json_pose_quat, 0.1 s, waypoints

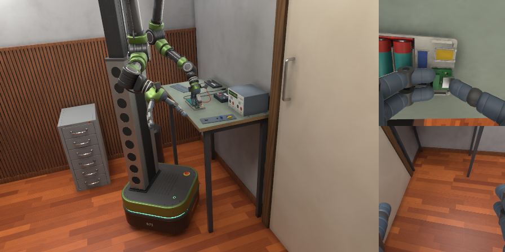R 339 -533 218, 58 -49 -65, -65 -76 0, 126, tips 0 -75 146, 12 74 147, -12 74 147. L 277 83 20, 7 -5 -100, 58 -81 9, 15, tips 0 17 129, 12 -15 131, -12 -16 131. Base. Camera 732 -1429 648, -29 85 -43, 95 29 -6
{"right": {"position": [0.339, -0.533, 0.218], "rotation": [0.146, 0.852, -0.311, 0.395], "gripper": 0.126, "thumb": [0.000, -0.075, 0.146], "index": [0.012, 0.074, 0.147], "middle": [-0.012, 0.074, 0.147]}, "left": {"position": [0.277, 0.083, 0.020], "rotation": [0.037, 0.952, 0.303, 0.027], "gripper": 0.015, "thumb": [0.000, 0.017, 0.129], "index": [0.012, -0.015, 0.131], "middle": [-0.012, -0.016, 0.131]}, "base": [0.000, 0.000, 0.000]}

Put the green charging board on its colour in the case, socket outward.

{"right": {"position": [0.339, -0.532, 0.218], "rotation": [0.146, 0.852, -0.312, 0.395]}, "left": {"position": [0.277, 0.084, 0.020], "rotation": [0.034, 0.952, 0.302, 0.023], "gripper": 0.021, "thumb": [0.000, 0.021, 0.129], "index": [0.012, -0.020, 0.131], "middle": [-0.012, -0.020, 0.131]}}
